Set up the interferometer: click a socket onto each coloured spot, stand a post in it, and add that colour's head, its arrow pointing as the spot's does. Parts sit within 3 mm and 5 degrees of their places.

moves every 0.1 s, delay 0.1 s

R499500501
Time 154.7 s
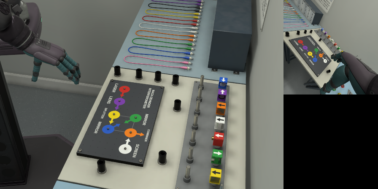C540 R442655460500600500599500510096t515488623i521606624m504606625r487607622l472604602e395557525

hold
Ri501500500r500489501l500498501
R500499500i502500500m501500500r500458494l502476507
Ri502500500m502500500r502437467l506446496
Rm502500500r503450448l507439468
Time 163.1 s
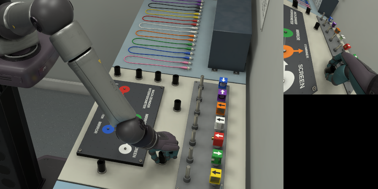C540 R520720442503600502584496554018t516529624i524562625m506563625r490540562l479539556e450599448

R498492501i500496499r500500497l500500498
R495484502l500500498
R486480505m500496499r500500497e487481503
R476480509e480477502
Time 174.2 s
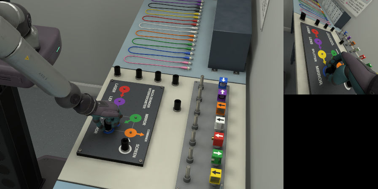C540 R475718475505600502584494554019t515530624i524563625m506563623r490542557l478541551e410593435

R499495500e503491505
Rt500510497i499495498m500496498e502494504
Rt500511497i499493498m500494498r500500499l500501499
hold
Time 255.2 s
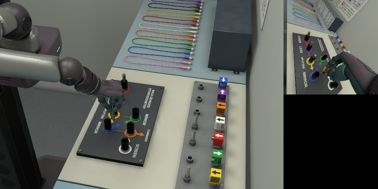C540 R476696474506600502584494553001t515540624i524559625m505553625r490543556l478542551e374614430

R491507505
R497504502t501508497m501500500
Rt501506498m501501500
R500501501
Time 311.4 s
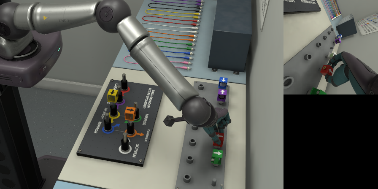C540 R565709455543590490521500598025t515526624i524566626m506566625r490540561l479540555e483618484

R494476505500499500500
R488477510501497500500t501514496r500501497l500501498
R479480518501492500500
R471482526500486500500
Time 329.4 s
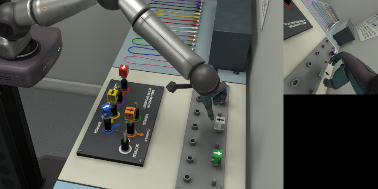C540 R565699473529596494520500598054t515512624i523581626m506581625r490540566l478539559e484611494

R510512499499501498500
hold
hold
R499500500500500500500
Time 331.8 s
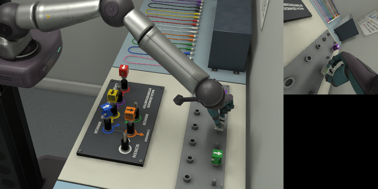C540 R569709473530595493522501598023t516526624i524562625m506566625r490540562l479540556e485618491

Rr500500497l500500498
R499494500
R499485500t500513497r500501497l500501498
R496478500501501500500
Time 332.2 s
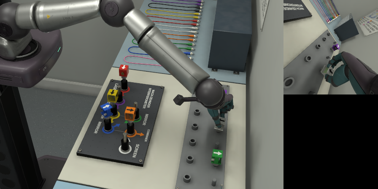C540 R569709473530595493522501598023t516526624i524562625m506565625r490540559l479540554e485617492

R490476498501503500500
R481477496500508500500i499495499r499501499l500501498
R470480493500515500500
R459482491500523500500
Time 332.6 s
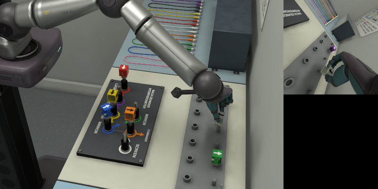C540 R565701472530595491528500596023t516526624i524561625m506565625r490541557l478542551e482606495

R449485489500530500500r500501499
R443487487500535500500
R440489486500538501500
R439490485500538501500
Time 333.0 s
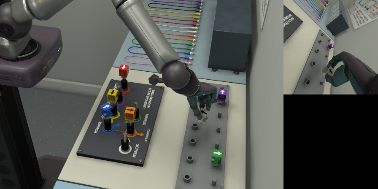C540 R547695467525595481561499579023t516526624i524561625m506565625r490542556l478542551e472586502

R439490486500538501500
R439490486500538501500
R440490486500538501500
R440490485500538501500
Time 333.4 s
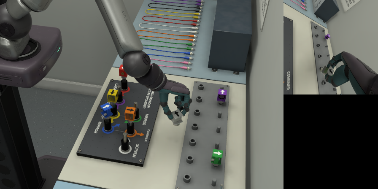C540 R526692462513595472591500542023t516526624i524561625m506565625r490542556l478542551e460572507

R440490485500538501500
R441491485500536500500
R444493486500533500500
R451498487500525500500
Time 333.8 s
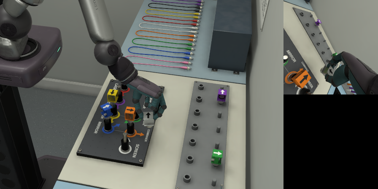C540 R504688456500595470600500497023t516526624i524561625m506565625r490542556l478542551e451565514

R462503490500515501500e501502514
R475506493499507501500e507506509
R487506496
R494504498
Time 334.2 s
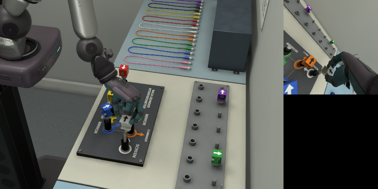C540 R491689453493595470598500478023t516526624i524561625m506565625r490542556l478542551e452566517

R497503499
hold
hold
hold
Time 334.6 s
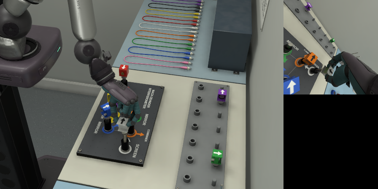C540 R490691453493595470598500478023t516526624i524561625m506565625r490542556l478542551e453567517

R501501500499497502500
R502502501497494505500
R503503501496493507500
R502503502495493507500
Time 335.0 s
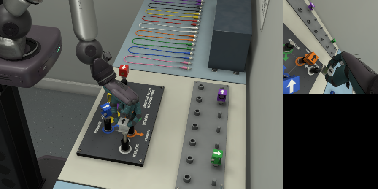C540 R491691453490594466599505483023t516526624i524561625m506565625r490542556l478542551e453567518

R501505501497495505500
R500507501
R499509500t499513497i499496499r500501500
R499509500
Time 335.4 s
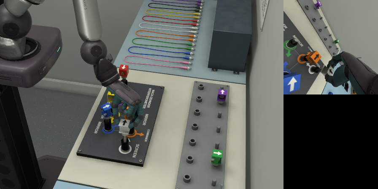C540 R492694453487592463599509488023t516526624i524561625m506565625r490542556l478542551e456569519

R499509500
R499507500
R499504499
hold
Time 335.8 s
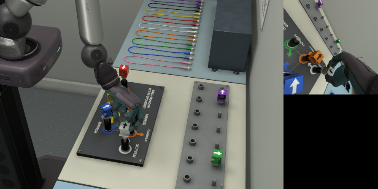C540 R492697453487592463599509488023t515526624i523561625m506565625r490543556l478542551e459572520

hold
R499500500
hold
Rt500510498i500497499m500494497
R499501499t500503499i500499500m500498499
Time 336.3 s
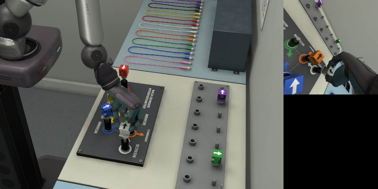C540 R492697453487592463599509488023t515526624i523561625m506565625r490543556l478542551e459572520

R499502499t500499500i500501500m500501500
Rt500497500i500504500m500503500
Rt500495500i500506500m500505500
Rt500485500i500518500m500515500r500498503l500498504
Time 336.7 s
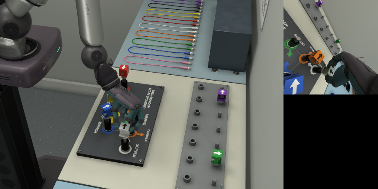C540 R492697453487592464599509488028t515523624i524564625m506568625r490543556l478542551e460573520

Rt500488500m500513500r500497504l500499503
Rt500494500m500508500r500499505l501498506
Ri500504500r500499503l500499503
Rl500500503
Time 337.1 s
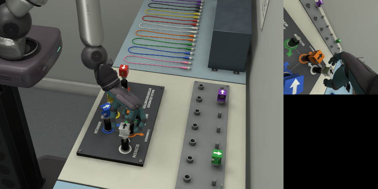C540 R492697453487592464599509488054t515512624i524580625m506581625r490541561l478540556e460573520

R499498500r500500502l500500502
R499489500r500500502
R499480500r500500502l501500502
R502476498500499500500r500500502
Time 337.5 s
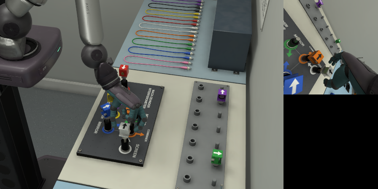C540 R492694453487592463599509488054t515512624i524581625m506581625r490540564l478539558e456570519

R508479497500497500500r500500502
R520485494499490499500r500500502l500499501e489491485
R531491492499483499500e501499480
R542499489499473498500e514509474
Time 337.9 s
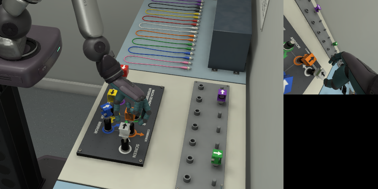C540 R498688452492592461600508498054t515512624i524581625m506581625r490540566l479539560e451565513

R550504487499466497500
R554509485499461497500
R556510485500459497500
R556511485500458496500
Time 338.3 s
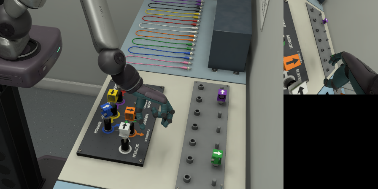C540 R518690447512591461591506542054t515512624i524581625m506581625r490540566l479539560e461573502

R557511484501458496500
R557511483501458496500
R557511483501459496500
R552511484501462497500
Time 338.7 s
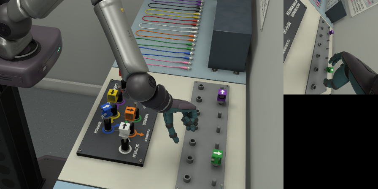C540 R540694441533591474558502581054t515512624i524581625m506581625r490540566l479539560e472590487

R548511486501466497500
R541512488501472498500
R536514490501481498500
R527514494500489498500
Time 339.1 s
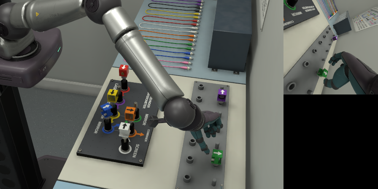C540 R556699437541590489525500597054t515512624i524581625m506581625r490540566l479539560e478613474

R516512497
R507507499
hold
R500500501
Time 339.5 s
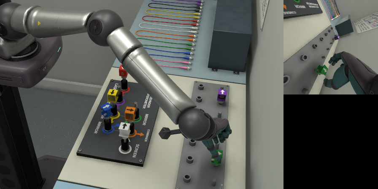C540 R561703436543590491521500598054t515512624i524581625m506581625r490540566l479539560e479621470

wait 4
R499499501
hold
hold
R498506501t500505500i500495500m500495500
R498513501
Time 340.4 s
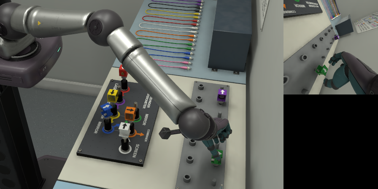C540 R561703436543590491521500598053t515513624i524581625m506581625r490540566l479539560e479621471

R498517501t500505500i500495500m500495500
R498515501t500504500i500495500m500495500
R498509501t500504500i500495500m500495500
Rt500504500i500495500m500495500
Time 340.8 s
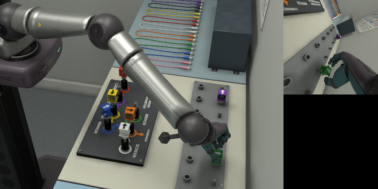C540 R561709437543590491521500598040t515519624i524574625m506574625r490540566l479539560e479625470

R499500500t500504500i500495500m500495500
Rt500504500i500495500m500495500
Rt500504500i500495500m500495500
Rt500504500i500495500m500495500
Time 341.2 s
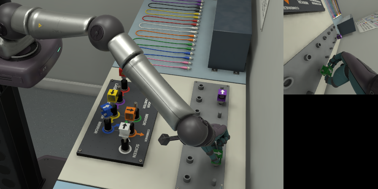C540 R561709437543590491521500598029t515523624i524567625m506567625r490540566l479539560e479625470

Rt500499500i500495500m500500501
Rt500505499i500498499m500499499l500500499
Rt501511498i499497499m500496498r500500497l501500498
Rt501514497i499496498m500495497l501500497
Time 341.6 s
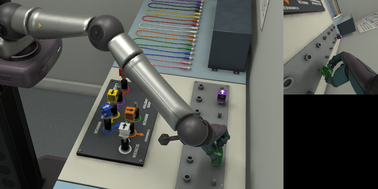C540 R561709437543590491521500598027t515524624i524565625m506566625r490540566l478539559e479625470

Rt501509498i499496499m500496499r500500497
Rt501509498i499494499m500494499r500500497l501501497
Ri499495499m500494498r500500497
R499497501t500509498r500500497l501500498
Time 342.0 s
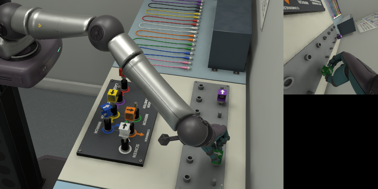C540 R561709437543590491521500598025t516526624i524565625m507566626r490540562l479539556e479625470

R499490501r500500497l500500498
R498481501500501500500
R495475505500503500500r500501497l500500498
R489476510500507500500
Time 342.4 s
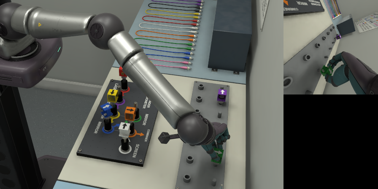C540 R560705437543590490522500598025t516526624i524564625m507565625r491540559l479539553e479620472

R483479516500515500500t500511497l500501499
R477483521500523500500t500512497i499495498m499494498r499501499l500501499
R472486527500531501500t500513497i499494498m499493498
R468488530500537501500r499501499l500501499
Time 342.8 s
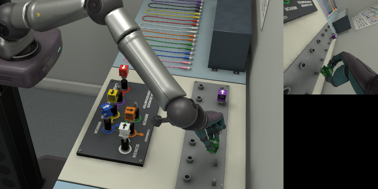C540 R555698442541590482542500591024t515526624i523564625m506566625r490541557l479540552e477600484

R466490532500540501500t500513497r500501499
R465492532500541501500r500502499l500501499
R465493532500541501500
R465493531500542501500
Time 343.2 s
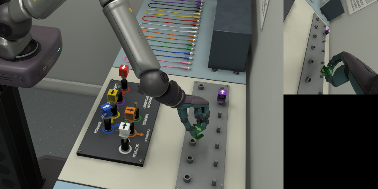C540 R543695453527590465580499560024t515526624i523564625m506565625r490543556l478541551e469582500

R465493530500542501500
R465493530500542501500
R466493530500542501500
R467492529500542500500
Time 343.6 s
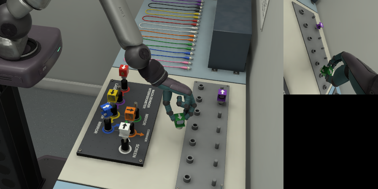C540 R530692463505590457599500513024t515526624i523564625m506565625r490543556l478542551e462575522

R468491529499542500500
R469490528499542500500
R469490528499542500500e478518564
R469491527499542500500
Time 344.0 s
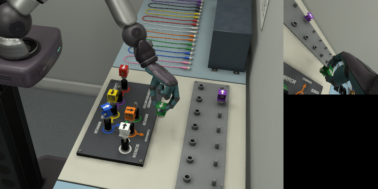C540 R517690474483590461592501461024t515526624i523564625m506565625r490543556l478542551e455580549

R469492527499541500500
R468494527499538500500
R471498525499529500500
R476503521499517500500t499513497
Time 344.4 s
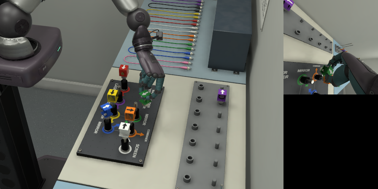C540 R504688485466590473563501422024t515526624i523564625m506565625r490543556l478542551e448584562

R484505513499508500500
R492506506
R497504501
hold
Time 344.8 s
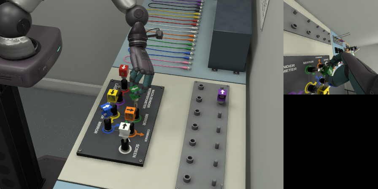C540 R499690490463590476554500416024t514526624i523564625m506566626r490543556l478542551e446586565

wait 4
R499500499
R499500498
hold
hold
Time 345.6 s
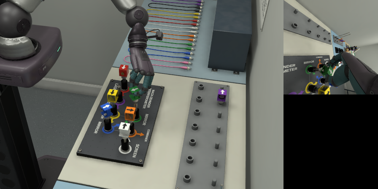C540 R499690489463590476554500416024t514526624i523564625m506566626r490543556l478542551e446586565

hold
R500502499502495502500
R502504499503491504500
R501507499502491503500
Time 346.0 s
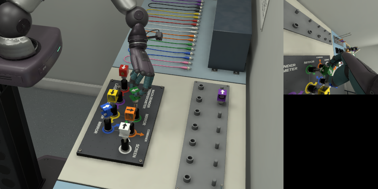C540 R500691489462589476560504420024t514526624i523564625m506566626r490543556l478542551e447585563

R500508499
R499510499
R499510499
R499509499
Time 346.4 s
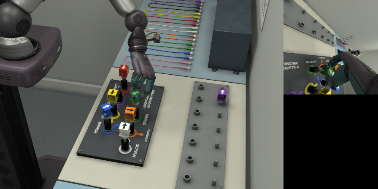C540 R500694489462589475562504421024t514526624i523564625m506566626r490543556l478542551e449587564

R499507500
Rm500492497
hold
R499500499
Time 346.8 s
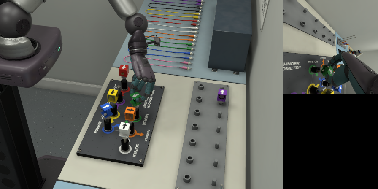C540 R500696489463589475562504421024t514526624i523564625m506566625r490543556l478542551e450588564

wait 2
R498501499t501507499i500497500m500496499
R498502499t501500500i500501500m500499500
Rt500498500i500502500m500502500
Rt500496500i500505500m500504500
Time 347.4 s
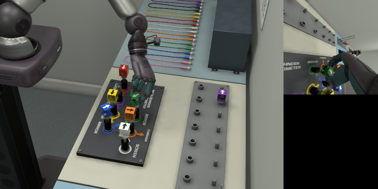C540 R500697489463589475562504421026t514525624i524564625m506566626r490543556l478542551e450589564

Rt500490500i500512501m500512500r500499502l500499501
Rt501488500i500514501m500514500r500496504l501498505
Rt501492500i500511500r500499505l500499504
Rm500504500r500499503l501498504
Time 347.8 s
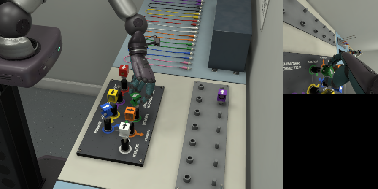C540 R500697489462589475562504421049t514514624i524577626m506579626r490541559l478540554e450589564

Rr500501504l501499504
R499498500l501499504
R499489499r500501503
R500480499r500500502
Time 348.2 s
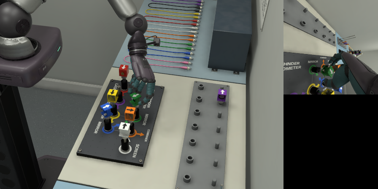C540 R500697489462589475562504421053t515513624i524580625m506581626r490541563l479539558e450588564

R503476500
R507479502501499500500r500499501
R518484504502497498500r500499501
R528490507503494497500
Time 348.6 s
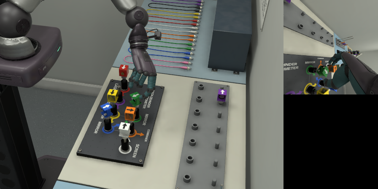C540 R502689490463589475562504422053t515513624i524580625m506581626r490541565l479539559e447583562

R540497510504490494500
R548503513506486493500
R554506514507484492500
R556508514508484491500
